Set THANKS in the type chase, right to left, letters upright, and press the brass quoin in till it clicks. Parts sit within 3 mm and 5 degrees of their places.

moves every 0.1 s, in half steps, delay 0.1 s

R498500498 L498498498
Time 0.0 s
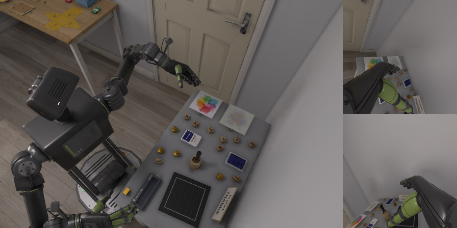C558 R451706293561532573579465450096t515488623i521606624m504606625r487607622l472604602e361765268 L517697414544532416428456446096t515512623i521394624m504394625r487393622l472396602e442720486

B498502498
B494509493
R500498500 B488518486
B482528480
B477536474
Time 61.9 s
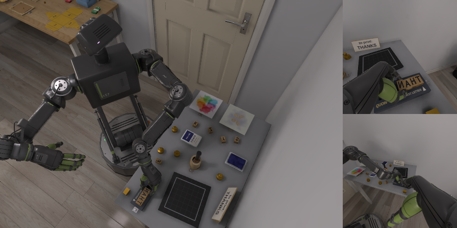C558 R397706339532580551585500447096t515488623i521606624m504606625r487607622l472604602e327727357 L465771316470585456416498554015t516475624i515435625m506455562r490457556l478459551e507704404

Lt499504500i500496500
L502496502t500508500i500491500m500501503r500501502l500501502
L502492502t500506500m500501506r500501503l501503503
L501484504t500503500i500495500m500500507r500501507l501502505
L501476504m500500506r500501506
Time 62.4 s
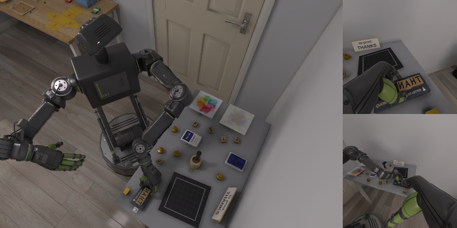C558 R397706339532580551585500447096t515488623i521606624m504606625r487607622l472604602e327727357 L465771316470585456416498554026t515482624i515426626m506456565r490459558l478460553e507703405

L500462502m500500506
L500448502r500500503l500500502
L502436502m500500503
L501430504r500500502l500500502
L499426504l500500502
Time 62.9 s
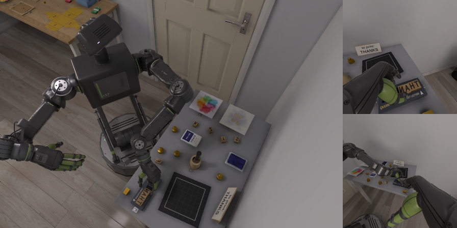C558 R397706339532580551585500447096t515488623i521606624m504606625r487607622l472604602e327727357 L465760316470585456416499554027t515482624i515424625m506456574r490460565l479461557e508697406

L500428502
L502434502
L502442502
L502458502
L502472502
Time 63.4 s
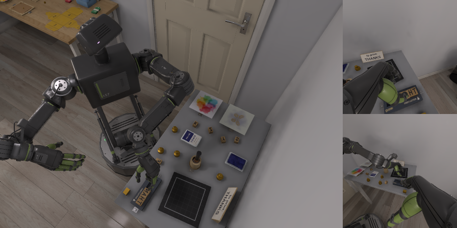C558 R397706339532580551585500447096t515488623i521606624m504606625r487607622l472604602e327727357 L465742316470585456416499554027t515482624i515424625m506456574r490460566l478461559e508688409

L501486504
hold
hold
L500498502
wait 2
L497500503501502504500e498498500
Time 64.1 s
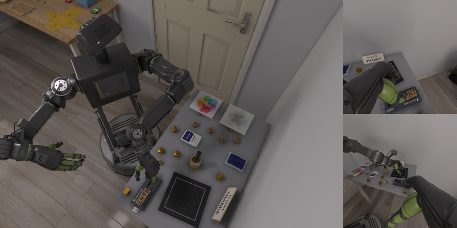C558 R397706339532580551585500447096t515488623i521606624m504606625r487607622l472604602e327727357 L465739316470585456416499554027t515482624i515424625m506456574r490460566l478461559e507687410

L489504506504502511500
L482506508505500515500
L478508510506500520500
L471510510507500526500e504510499
L465510513507500532500e506512499
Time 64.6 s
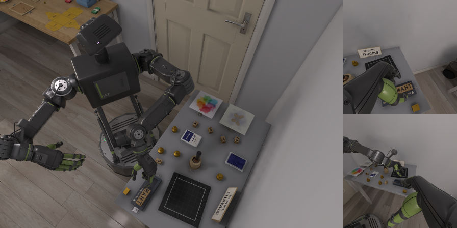C558 R397706339532580551585500447096t515488623i521606624m504606625r487607622l472604602e327727357 L460741318459582460417485554027t515482624i515424625m506456574r490460566l478461559e508688410

L458508514509500537500e506514499
L454504515510500541500e508518500
L447500517511500545500e509522498
L445494517511500552500e511524498
L443484517513498556500e512526501
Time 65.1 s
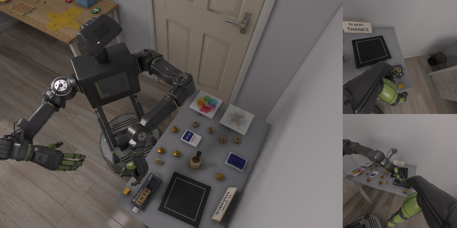C558 R397706339532580551585500447096t515488623i521606624m504606625r487607622l472604602e327727357 L446742321431564467429451551027t515482624i515424625m506456574r490460566l478461559e510692410

L443476517514496560500e512528501
L444464515515494565500e512530501
L450452512516492569500e512532501
L459444508519490572500e514536503
L469434504521486576500e515538505
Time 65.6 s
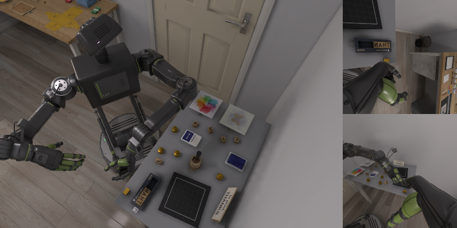C558 R397706339532580551585500447096t515488623i521606624m504606625r487607622l472604602e327727357 L430731324407519468469412537027t515482624i515424625m506456574r490460566l478461559e514699410

L480422496520484580500e513538505
L498416491522482580500e515540507
L517414485525480583500e513540507
Re500498500 L537416479527478585500e512544511
L557422471528476588500e514546509
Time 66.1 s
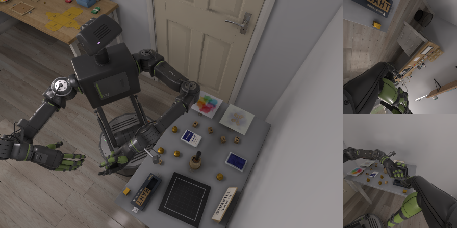C558 R397706339532580551585500447096t515488623i521606624m504606625r487607622l472604602e327728357 L429708320423461449536408516027t515482624i515424625m506456574r490460566l478461559e518709412

L577428465530474588500e512546511
L596448463535472587500e513552515
L612462463538472588500e513548517
L624482463540472588500e513542517
L632504465542472589500
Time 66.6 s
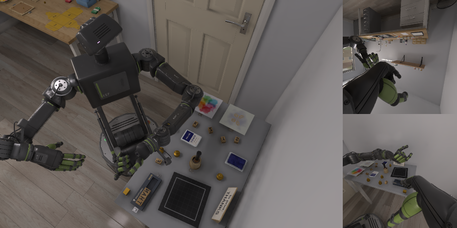C558 R397706339532580551585500447096t515488623i521606624m504606625r487607622l472604602e326727357 L456692308484444418591459510027t515482624i515424625m506456574r490460566l478461559e521720416

L633528471545472587500
L634546475547470588500
L632568483551468585500e506540520
L624588494556470582500e504540519
L609606507559474578500e504540521
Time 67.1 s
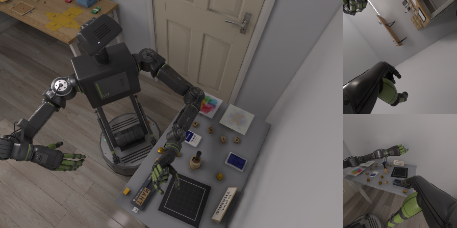C558 R397706339532580551585500447096t515488623i521606624m504606625r487607622l472604602e327727357 L495707300537498407590527536027t515482624i515424625m506456574r490460566l478461559e525731422

L599614523562472575500e506534522
L596602541562472564500e510520522
L590582556559474549500e512508521
L583568569557476539500e512502519
L569558578556482536500e513498517
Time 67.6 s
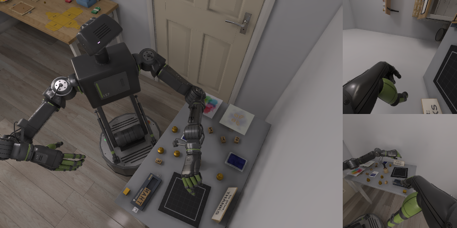C558 R397706339532580551585500447096t515488623i521606624m504606625r487607622l472604602e326727357 L521737311539568438554538575027t515482624i515424625m506456574r490460566l478461559e527738428

L551548587554486536500e514496519
L537540594552492536500e514496521
L534538609550494541500e520496533
L536538626545496546500
L538532637541494550500
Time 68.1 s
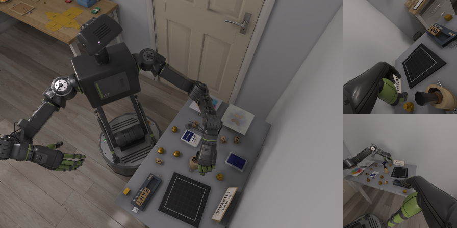C558 R397706339532580551585500447096t515488623i521606624m504606625r487607622l472604602e326727357 L532751338512598482536513592027t515482624i515424625m506456574r490460566l478461559e532737435

L533520634535494548500e529498574
L526506628529496545500e527492575
L521494621526496542500e523490572
L515486614523498538500e518488567
L512478609519500535500e515486563
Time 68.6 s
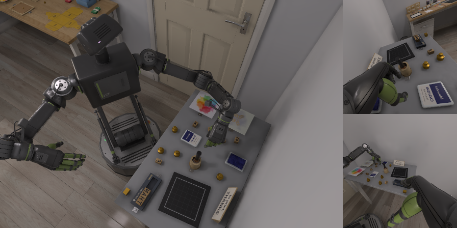C558 R397706339532580551585500447096t515488623i521606624m504606625r487607622l472604602e326727357 L538754374470595510530500595027t515482624i515424625m506456574r490460566l478461559e540737455

L507470600518502532500e510484557
L501470590515504528500e508484549
L492472574511510523500e506484538
L481478559508518518500e505484526
L476484546507522516500e501492513
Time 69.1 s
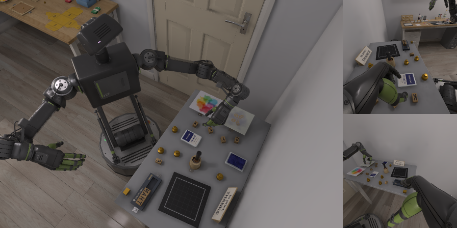C558 R398706339532580551585500447096t515488623i521606624m504606625r487607622l472604602e327727357 L538746398448582524536495593027t515482624i515424625m506456574r490460566l478461559e542733470

L474488537505524515500e501494506
L475492531503522513500e501494504
L479492524502520511500e500498502
L482494519500516508500e500498500
L486496516501512506500e500500500
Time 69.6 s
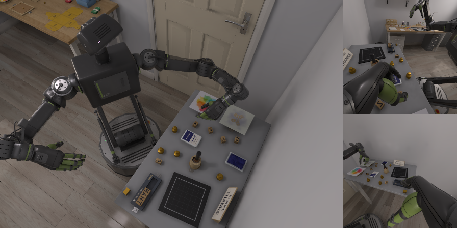C558 R398706339532580551585500447096t515488623i521606624m504606625r487607622l472604602e327727357 L532744408445575537554498584027t515482624i515424625m506456574r490460566l478461559e543731473

L492496510499508506500e500500502
L494496507499506504500e500500498
L497496503e500498498
hold
hold
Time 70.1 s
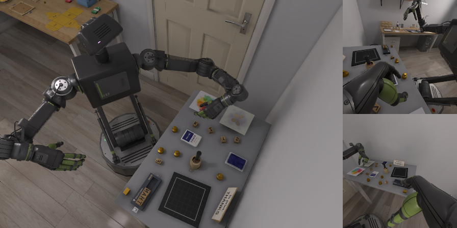C558 R398706339532580551585500447096t515488623i521606624m504606625r487607622l472604602e327727357 L530743410445573540559500581027t515482624i515424625m506456574r490460566l478461559e543731473

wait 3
L496498501
hold
L498498500
hold
hold
L500512502
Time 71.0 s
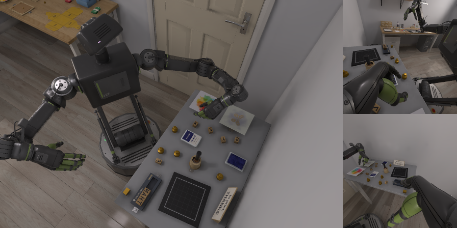C558 R398706339532580551585500447096t515488623i521606624m504606625r487607622l472604602e327727357 L530743409445573540559500581027t515482624i515424625m506456574r490460566l478461559e543731473

L499528504
L500548502
L498562502500498498500
L498568502
L500566502
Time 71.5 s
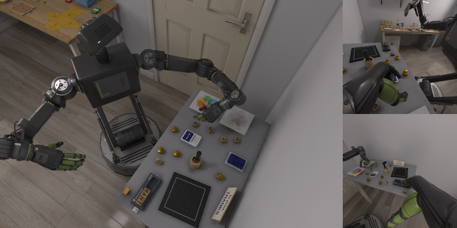C558 R397706339532580551585500447096t515488623i521606624m504606625r487607622l472604602e327727357 L530753409445573540558500581027t515482624i515424625m506456574r490460566l478461559e542733475

L500552500
L500536500
L498516502
hold
L500496502
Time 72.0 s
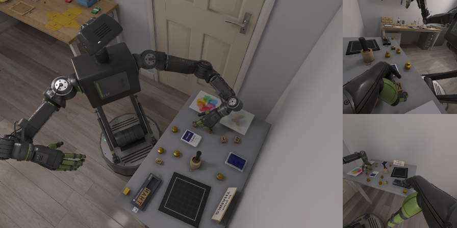C558 R398706339532580551585500447096t515488623i521606624m504606625r487607622l472604602e327727357 L530766409445573540558500581027t515482624i515424625m506456574r490460566l478461559e541737475

hold
hold
hold
L495508495500502500500t500499500
L492516490
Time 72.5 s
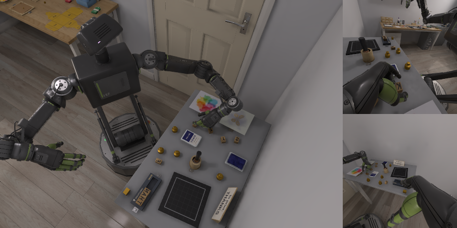C558 R398706339532580551585500447096t515488623i521606624m504606625r487607622l472604602e327727357 L530766409445573540558500581027t515482624i515424625m506456574r490460566l478461559e541737475

L493524492
L495526495
L497524497
L498520500
L500514502
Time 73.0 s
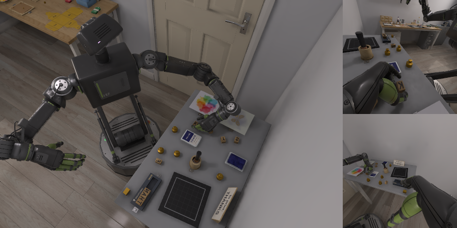C558 R398706339532580551585500447096t515488623i521606624m504606625r487607622l472604602e327727357 L529772407445573540559500581026t515481624i515424625m506456574r490460566l478461559e540740473

L500506502
hold
hold
L498498502500500502500t500496500i500505500
hold
Lt500496500i500505500
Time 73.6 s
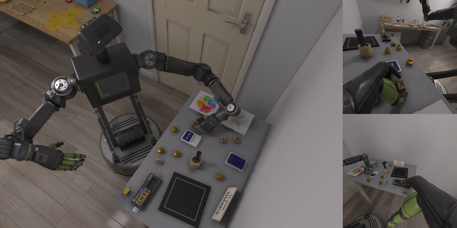C558 R397706339532580551585500447096t515488623i521606624m504606625r487607622l472604602e327727357 L529774407445573540559500581025t515481624i515425626m506456574r490460566l478461559e540741473

Lt500497500i500505500
Lt500497500i500505500
Lt500497500i500505500
Lt500497500i500506500
Lt500499500i500502499
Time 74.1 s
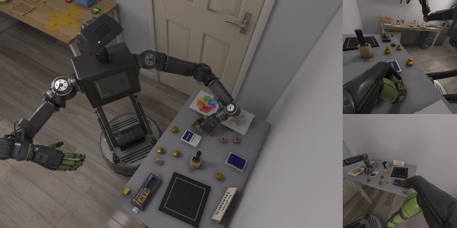C558 R397706339532580551585500447096t515488623i521606624m504606625r487607622l472604602e327727357 L529774407444573540559500581016t515476624i515433626m506456574r490460566l478461559e540741473

Lt500495499i500506498m500500499r500500499l501500499
Lt501490498i501510497m500500497r500500497l501500497
Lt501488497i502511497
Li502511497m500500497r500500497
Lt501488497m500500497r500500497l501500498
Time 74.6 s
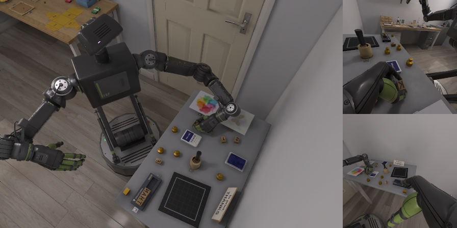C558 R397706339532580551585500447096t515488623i521606624m504606625r487607622l472604602e327727357 L529774407444573540559500581015t515475624i515435625m506456572r490460564l479461557e540741473

Li501512497m500500497l501499498
Lm500500497r500500497l500499498
L500494502m500500497r500500497l500500498
L500480502
L498460500m500500497r500499497l500499498
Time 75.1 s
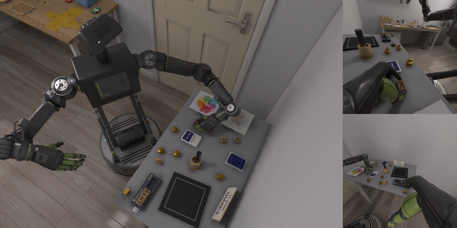C558 R398706339532580551585500447096t515488623i521606624m504606625r487607622l472604602e327727357 L529774408444573540559500581014t515475624i515435625m507456567r491460560l479460554e540741473

L493440494498496500500e507478506
L486428487498490500500m500500497e509474508
L477432473498480502500m500499498r499499499l500499499e506480509
L468442458497470503500
L462456449495464503500
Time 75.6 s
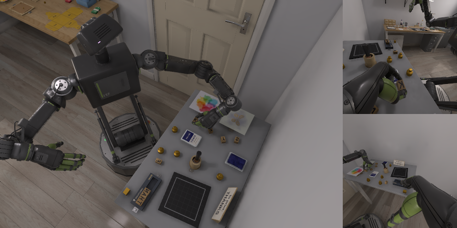C558 R397706339532580551585500447096t515488623i521606624m504606625r487607622l472604602e327727357 L526759404441573535552501585014t515475624i515435625m507456563r490459557l479459552e542736475

L459468444496464501500r500498499
L456478439496462501500
L454484437494462501500
L454490439494462501500
L454494439496462501500
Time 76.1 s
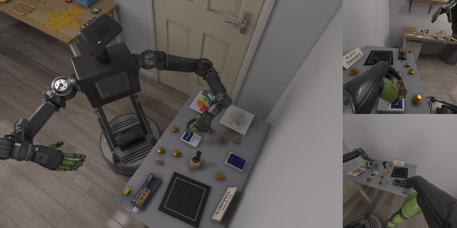C558 R398706339532580551585500447096t515488623i521606624m504606625r487607622l472604602e327727357 L515751387433573511521505598015t515475624i515435625m507455563r490457556l478458551e542735477

L452498439496462501500
L450498436494462499500
L450500436494462499500
L452498439494462499500
L452500439494462499500
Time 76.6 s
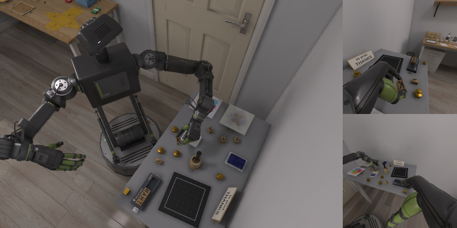C558 R397706339532580551585500447096t515488623i521606624m504606625r487607622l472604602e327727357 L502751368434573484486509599015t515475624i515435625m507455563r490457556l478458551e541737473

L450498438494462499500
L448498438496462499500
L448500436496462499500
L450500436495460497500e462540410
L450502436495460497500
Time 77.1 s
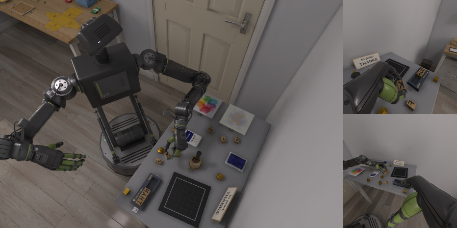C558 R397706339532580551585500447096t515488623i521606624m504606625r487607622l472604602e327727357 L488751350444573460454513588015t515475624i515435625m507455563r490457556l478458551e537744456

L452506437495462497500
L452512437497462497500
L452520437497462497500t500488498
L454528439497464497500e421526418
L461538451497472497500e433520441
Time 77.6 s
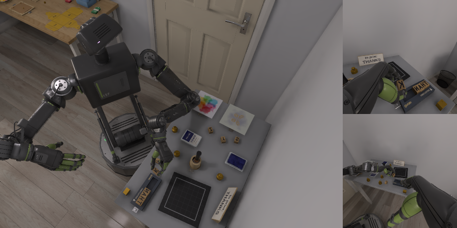C558 R397706339532580551585500447096t515488623i521606624m504606625r487607622l472604602e326727357 L475754332464572441427517566015t515475624i515435625m507455563r490457556l478458551e520755431

L471544463498480498500e448520464
L486542481
L495532495500496500500
L500518500
L500510502
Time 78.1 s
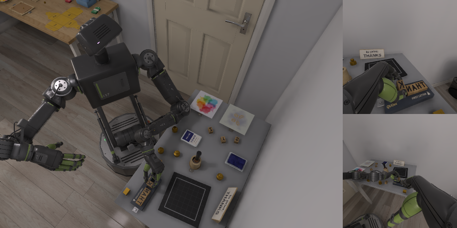C558 R397706339532580551585500447096t515488623i521606624m504606625r487607622l472604602e327727357 L469764323475572435417519553015t515475624i515435625m507455563r490457556l478458551e508760423

hold
hold
hold
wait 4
L503496503
hold
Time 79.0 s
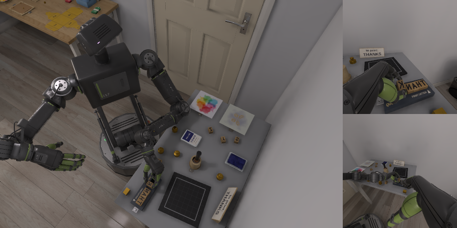C558 R397706339532580551585500447096t515488623i521606624m504606625r487607622l472604602e327727357 L469766323475572435417519553015t515475624i515435625m507455563r490457556l478458551e508760423

L503498503
L502498502
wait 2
L498502500
L497504497
L497506497500500502500
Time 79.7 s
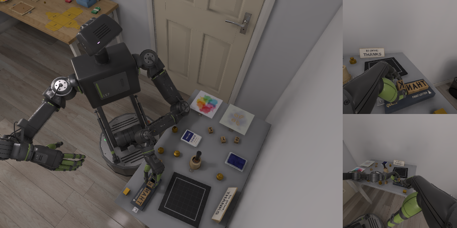C558 R397706339532580551585500447096t515488623i521606624m504606625r487607622l472604602e327727357 L469766322475572435417519553015t515475624i515435625m507455563r490457556l478458551e508760423

L497506497
L498508498498500502500
L500510500
L502510502
L499506504
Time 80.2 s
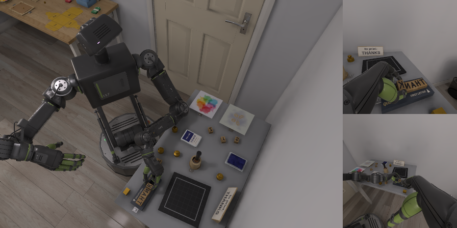C558 R397706339532580551585500447096t515488623i521606624m504606625r487607622l472604602e327727357 L468769321474571435417518553015t515475624i515435625m507455563r490457556l478458551e507762423

L495502505
L495500505503502505500
L500500502508502512500
L505500497512500519500
L505500495512500521500e502488492
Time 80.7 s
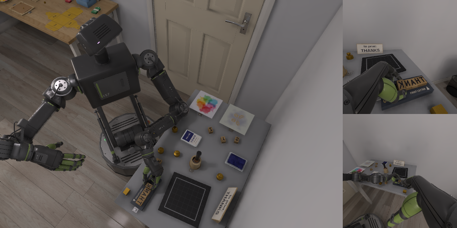C558 R397706339532580551585500447096t515488623i521606624m504606625r487607622l472604602e327727357 L467770322471572437417513554014t515474624i515434625m507455563r490457556l478458551e506762423

L505500495509500514500
L503502497505500507500
hold
hold
hold
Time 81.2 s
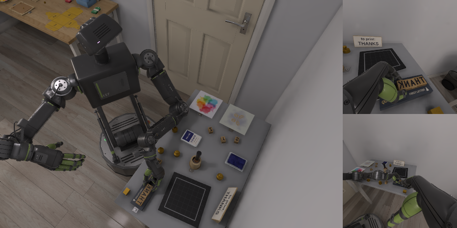C558 R397706339532580551585500447096t515488623i521606624m504606625r487607622l472604602e326727357 L468771320463573442416500554015t514475625i515434626m507455563r490457556l478458551e506761422

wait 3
Lt501494499i501506499
Lt499500500i500501500
L500500502t500502500i500498500
Lt500504500i500496500
L500496502t500508500i500490500m500500502r500501502l500501502
L502490502t500509500i500491500m500501507r500503503l500501504
L502476502i500494500m500502508r500502506l500501503
L502460502t500501500m500501507r500501504l501503503
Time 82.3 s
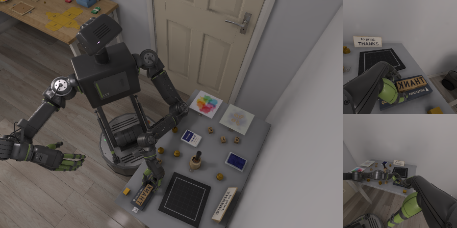C558 R397706339532580551585500447096t515488623i521606624m504606625r487607622l472604602e327727357 L468770320463573442416500554028t514483625i515425626m507456567r490459558l478459554e506761422

L507436504500494500500t500498500m500500505r500500503l501502503
L520418504500488498500r500500502l501501503e504462472
L536418506502480498500r500500502e506456471
L554428507504472499500r500500502l500500502
L568444508504468499500r500500502
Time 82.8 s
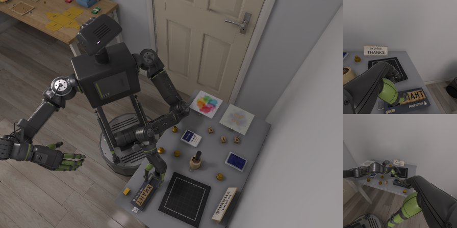C558 R397706339532580551585500447096t515488623i521606624m504606625r487607622l472604602e326727357 L473752321470574439410501544027t515483625i515424626m507456574r490460563l479461558e507753417

L576458506504464499500r500500502
L582472507504462499500r500500502l500499501
L584478508504464499500e510472492
L586486508506464499500e513472495
L586492508506462499500
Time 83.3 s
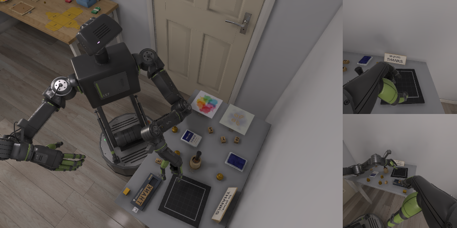C558 R397706339532580551585500447096t515488623i521606624m504606625r487607622l472604602e327727357 L496744322492577437401500513027t515483625i515424626m507456574r490460566l478461559e509745413

L588496511504462499500
L587496513504464499500
L586496518506464501500
L583498524506464501500
L582498530504462501500e511478498
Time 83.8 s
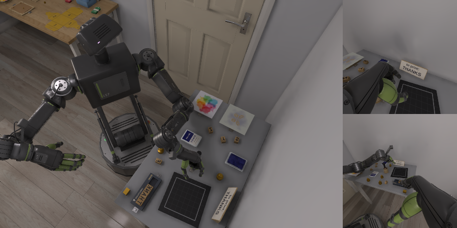C558 R397706339532580551585500447096t515488623i521606624m504606625r487607622l472604602e326727357 L520743325513580442402500478027t515483625i515424626m507456574r490460566l478461560e511740412

L581496534504462501500
L578496539505464503500
L574498545505464503500
L566498545503466503500
L556498543503470503500e535452516
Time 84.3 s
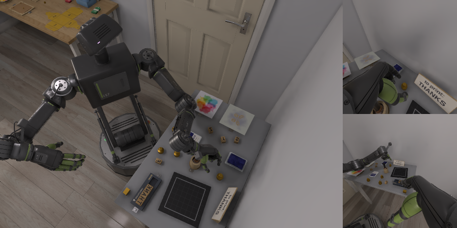C558 R397706339532580551585500447096t515488623i521606624m504606625r487607622l472604602e326727357 L542744335530583454416500446027t515483625i515424626m507456574r490460566l478461560e514736413

L554496546503470503500e557414531
L561496560503466503500e554406534
L560498566503466505500e540420531
L557498567503464507500e531436529
Re500500500 L555500569503464507500e521448525
